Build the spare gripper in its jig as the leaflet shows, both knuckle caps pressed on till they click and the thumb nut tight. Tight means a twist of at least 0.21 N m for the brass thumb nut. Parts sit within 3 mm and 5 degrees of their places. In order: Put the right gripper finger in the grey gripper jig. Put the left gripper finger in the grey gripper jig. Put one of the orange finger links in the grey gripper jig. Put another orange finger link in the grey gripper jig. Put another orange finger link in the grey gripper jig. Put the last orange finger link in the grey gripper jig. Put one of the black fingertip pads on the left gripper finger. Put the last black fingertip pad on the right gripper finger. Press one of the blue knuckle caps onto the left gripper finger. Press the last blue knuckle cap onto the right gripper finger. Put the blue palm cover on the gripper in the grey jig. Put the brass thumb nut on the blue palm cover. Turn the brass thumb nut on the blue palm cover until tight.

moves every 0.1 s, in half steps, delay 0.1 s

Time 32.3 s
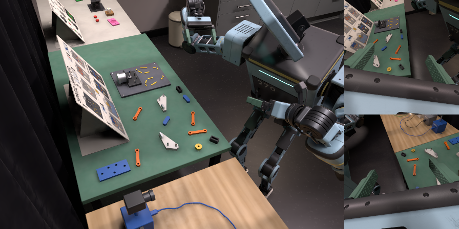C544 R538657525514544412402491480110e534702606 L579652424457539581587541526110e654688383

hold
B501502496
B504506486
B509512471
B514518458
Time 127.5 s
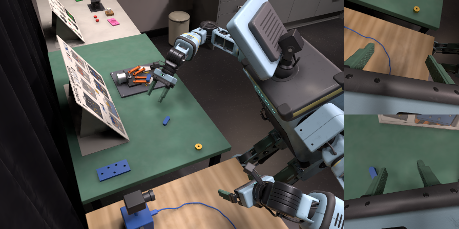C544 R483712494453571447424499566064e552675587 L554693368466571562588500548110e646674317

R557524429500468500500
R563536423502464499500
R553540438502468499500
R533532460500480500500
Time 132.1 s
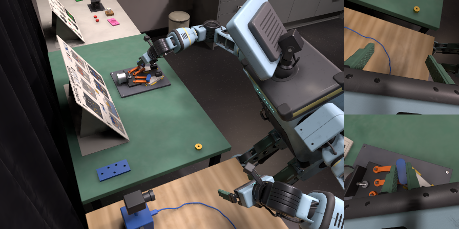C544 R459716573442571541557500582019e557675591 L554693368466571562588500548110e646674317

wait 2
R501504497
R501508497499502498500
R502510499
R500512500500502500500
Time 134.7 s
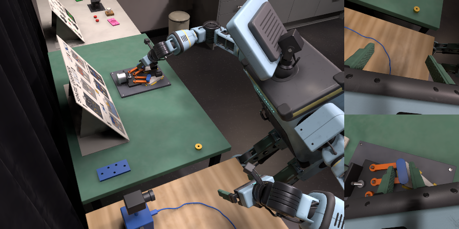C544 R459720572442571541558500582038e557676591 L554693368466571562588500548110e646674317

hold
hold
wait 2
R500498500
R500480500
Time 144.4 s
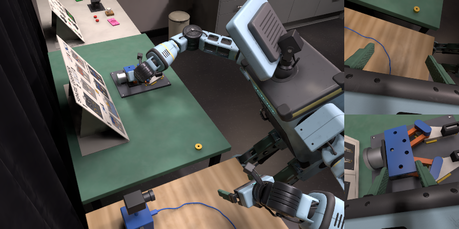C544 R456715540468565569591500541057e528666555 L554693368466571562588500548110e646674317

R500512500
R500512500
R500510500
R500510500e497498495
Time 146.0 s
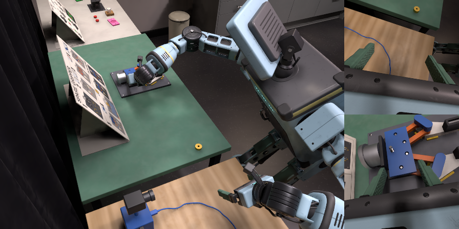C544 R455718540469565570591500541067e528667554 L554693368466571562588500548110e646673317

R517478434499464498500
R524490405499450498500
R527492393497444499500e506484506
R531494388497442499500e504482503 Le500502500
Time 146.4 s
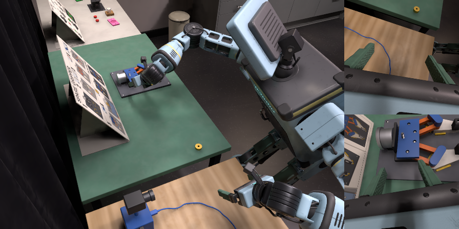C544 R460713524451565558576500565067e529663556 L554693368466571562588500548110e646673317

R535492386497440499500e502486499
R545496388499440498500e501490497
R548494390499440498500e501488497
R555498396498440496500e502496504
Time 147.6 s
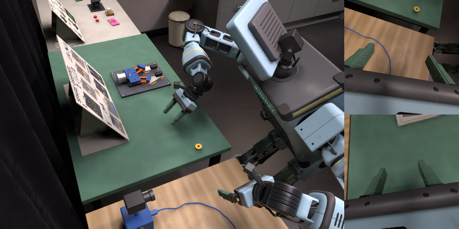C544 R503713459437569465451499587067e529658554 L554693368466571562588500548110e646674317

R596508424501440497500e491502475
R598514425501440497500e488500470
R598520425501440497500e486504457
R580530442501452497500e486510462
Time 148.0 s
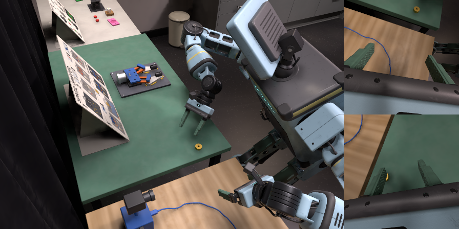C544 R525715443459571442418499557067e527657548 L554693368466571562588500548110e646673317

R550534462500468500500
R523526483500484500500
hold
R500502500
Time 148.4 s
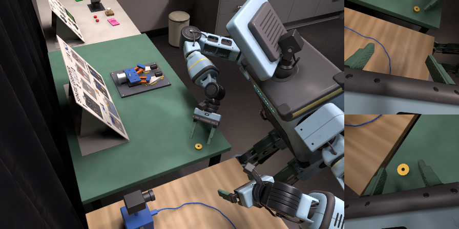C544 R535721436472571435408499538067e525660542 L554693368466571562588500548110e646674317

hold
R499500498500500500477
R497512495
R494528489
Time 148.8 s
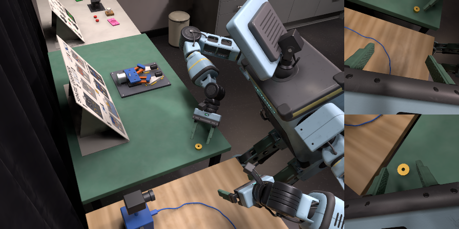C544 R534721436472571435408499538052e524661542 L554693368466571562588500548110e646674317

R494534489
R495530491
R497520495
hold
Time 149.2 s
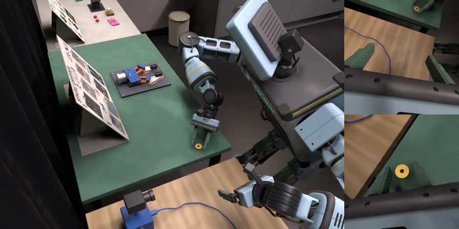C544 R533728433473571435408499538044e523666539 L554693368466571562588500548110e646674317

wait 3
R499500498500500500460
R499500498500500500460
R500500500500500500460
R500500500500500500490
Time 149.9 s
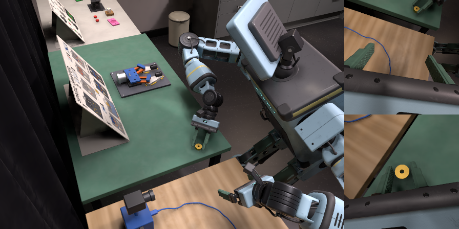C544 R533728433473571435408499538029e523667539 L554693368466571562588500548110e646674317

R500496500500500500490e500490500
R500482500500500500490e502478499
R500460504e505466509
R493434517500502500500e512448527 Le500502500
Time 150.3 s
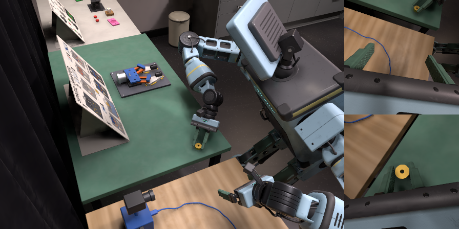C544 R533727433473571435408499538029e523665539 L554693368466571562588500548110e646674317

R486420537499506498500e523440551
R473426569500512500500e535444583
R463446597500516500500e548466608
R457466611500516500500e559490620
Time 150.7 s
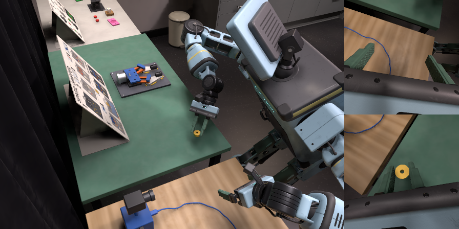C544 R530712442469571437410499543029e528654550 L554693368466571562588500548110e646674317

R452482618500518500500e569506622
R449492618500518500500e576518613
R447496617500518500500e580530600
R440498613502520499500e577534586
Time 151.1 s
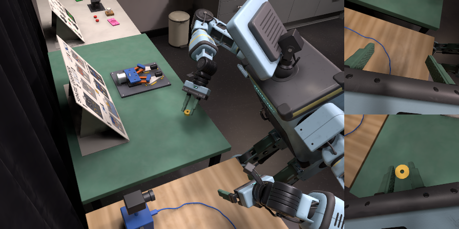C544 R519706467461571441416500554029e543654576 L554693368466571562588500548110e646674317

R435498612502520499500e574538571
R430500607502518499500e566542556
R425500606501518502500
R421500603501520502500
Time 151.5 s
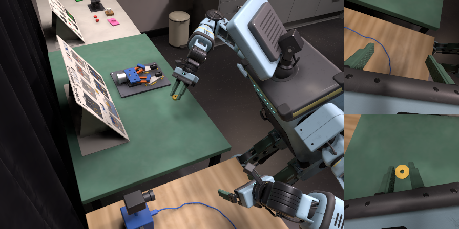C544 R505706491454571447425500566029e560663592 L554693368466571562588500548110e646674317

R418500601500520500500
R413504596500520500500
R412504590500518500500
R408504587501518502500e495492496
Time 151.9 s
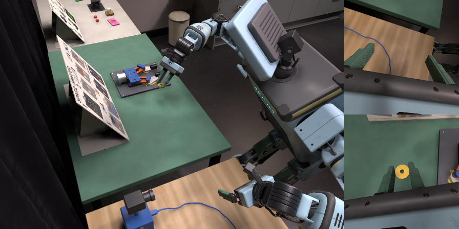C544 R487706513447571454435500576029e567668597 L554693368466571562588500548110e646674317

R406506587503520501500
R403504586501520502500
R404508583500520500500
R401508582500520500500
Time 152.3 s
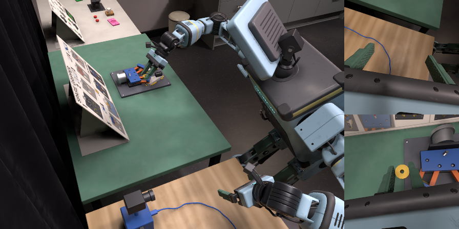C544 R467707532441571463446499584029e564667595 L554693368466571562588500548110e646674317

R410512573500518500500
R433516554501512502500
R460516531501508502500
R482510514
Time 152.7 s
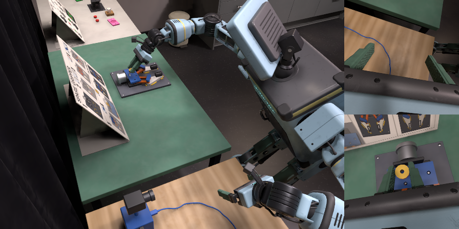C544 R448710547437571470456500590029e556666590 L554693368466571562588500548110e646674317

hold
hold
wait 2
R501502497
R501506497
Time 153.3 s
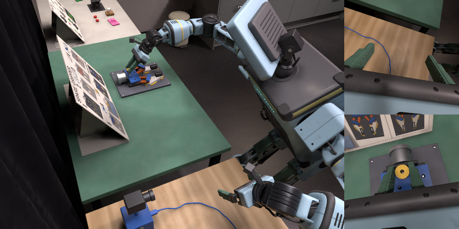C544 R446711549436571471458499591029e555666589 L554693368466571562588500548110e646674317

R498510496
R498512496
R499512498
R500510500
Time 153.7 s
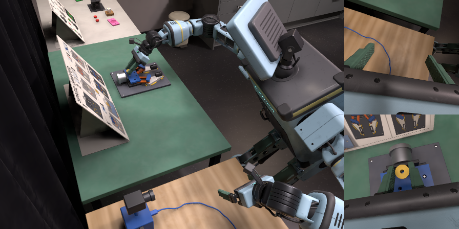C544 R445713548436571471458499591029e554667589 L554693368466571562588500548110e646674317

R500512500
R500512500
R500510500
hold
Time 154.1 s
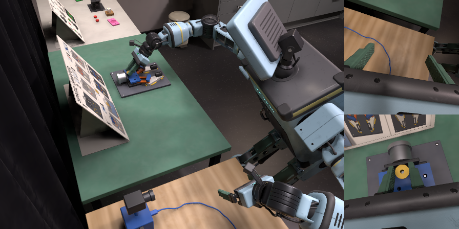C544 R445716548436571471458499591029e554667589 L554693368466571562588500548110e646674317

R500504500502500499500
hold
hold
R500504500500500500514
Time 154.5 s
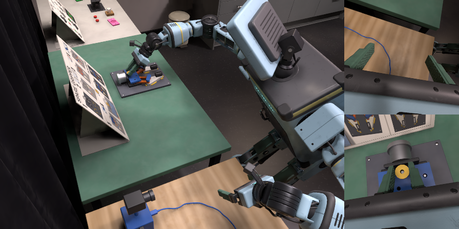C544 R445716548436571471458499591029e554667589 L554693368466571562588500548110e646674317

R500504500500500500507
hold
hold
hold
R500492500
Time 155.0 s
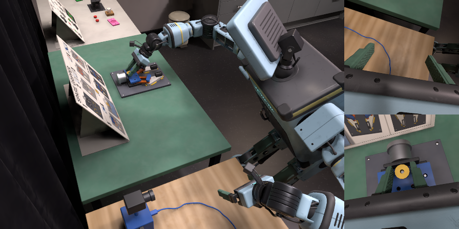C544 R445716548436571471458499591036e554668589 L554693368466571562588500548110e646674317

R499484498497500499500
R501482497e501488497
R503486496
R502492492
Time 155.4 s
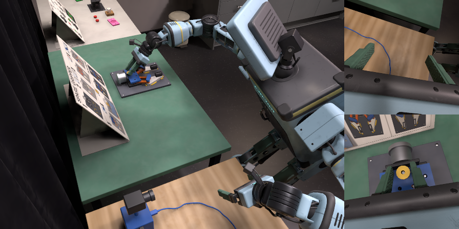C544 R445714548436571471458500591036e554666589 L554693368466571562588500548110e646674317

R504502491
R502506492
R503510496
R502514499
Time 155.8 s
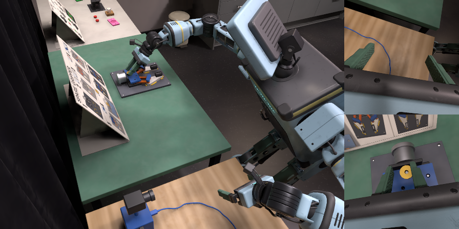C544 R446713546436571471458500591036e554666589 L554693368466571562588500548110e646674317

R502518499
R500520500
hold
hold
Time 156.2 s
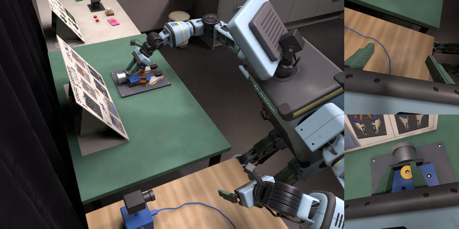C544 R446714546435570470458499591036e554666589 L555693368466571562588500548110e646673317

hold
R517520502
R530520500
R524520490
R511520474
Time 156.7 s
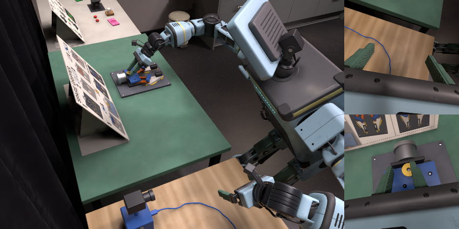C544 R449714546434569470458499591036e557667590 L554693368466571562588500548110e646673317

R492520468
R476520476
R470520498
R475520520
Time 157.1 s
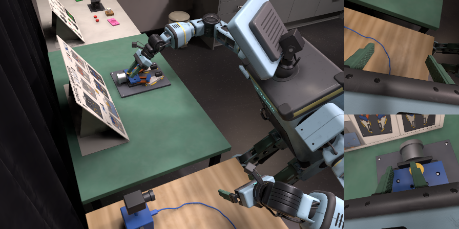C544 R448714541435570471458499591036e554666588 L555693368466571562588500548110e646674317

R493520533
R512520535
R531516524
R542516507
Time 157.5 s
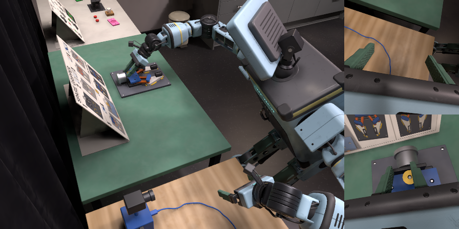C544 R444714545434569470458499591036e553667588 L554693368466571562588500548110e646674317

R533514478
R510500456
R493500449
R479500448e467488472
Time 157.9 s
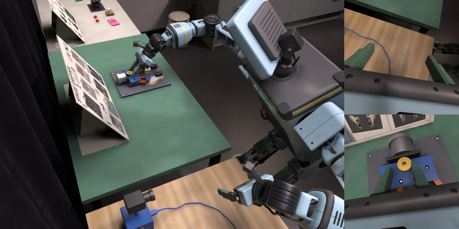C544 R450716548434571473461499592041e557668591 L554693369466571562588500548110e645674318

R473500458
R478498476
R494498489
R513498502
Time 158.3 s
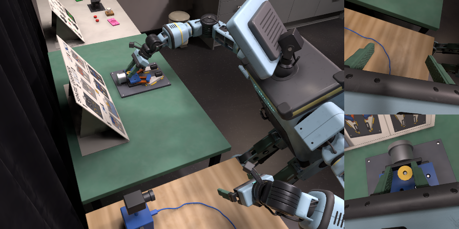C544 R444717547435572474461498592039e552666587 L554693369466571562588500548110e646673317

R530500500
R536500490
R530500471
R518500452
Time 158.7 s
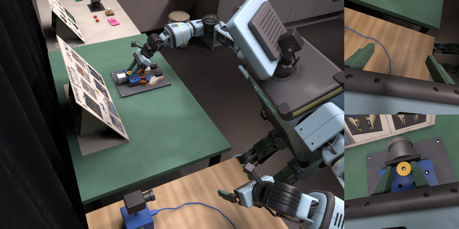C544 R448717548435571472459499591039e556667590 L554693369466571562588500548110e646673317

R496500446
R481500447
R473498458
R477498474
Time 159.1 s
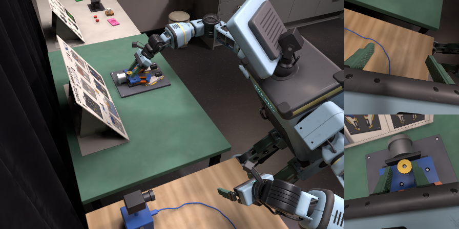C544 R447717547434571475462498593041e555667589 L554693370466571562588500548110e646673318

R494498489
R513498502
R527498499
R536500490
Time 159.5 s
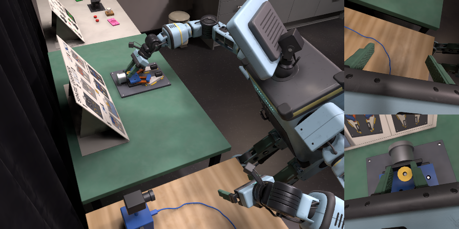C544 R445717547436571472459499591037e553667588 L554693368466571562588500548110e646673317

R530500471
R516500453e495490496 Le500502500
R497500447
R482500446
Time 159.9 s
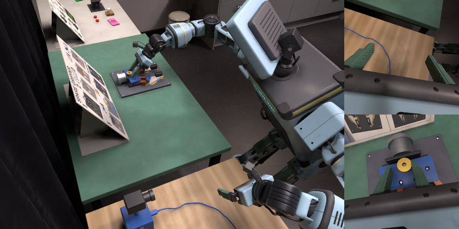C544 R449717548434571474461498592041e557667591 L554693369466571562588500548110e646673317

R473500458
R476498472
R496498484
R512498496
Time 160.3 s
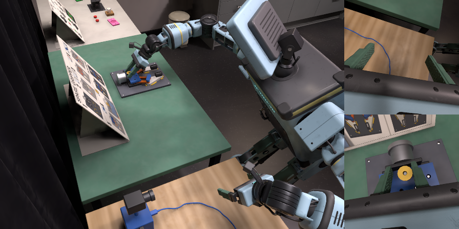C544 R445717547435571473460498592039e552666587 L554693369466571562588500548110e646674317

R513498495
hold
hold
hold
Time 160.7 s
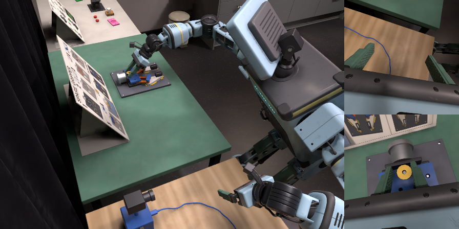C544 R445717547435571471459499591037e554667588 L554693368466571562588500548110e646674317

R506486490
R506474490
R504474491
hold
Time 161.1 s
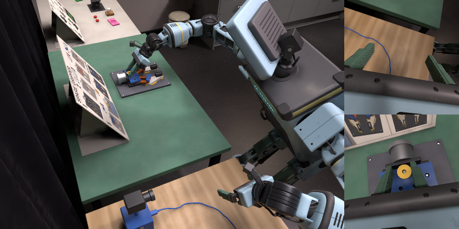C544 R446715547436571471459499591037e554667589 L554693369466571562588500548110e646674317

R502502492
R499510498
R498514501
R501518502
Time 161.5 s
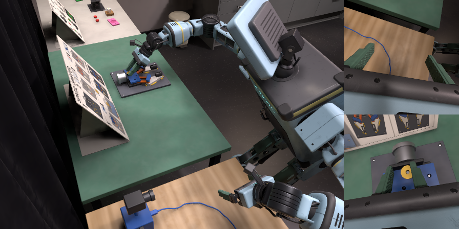C544 R446714546436571470458500591035e554667589 L554693368466571562588500548110e646673317

R501518502501500497500
hold
hold
R515518503
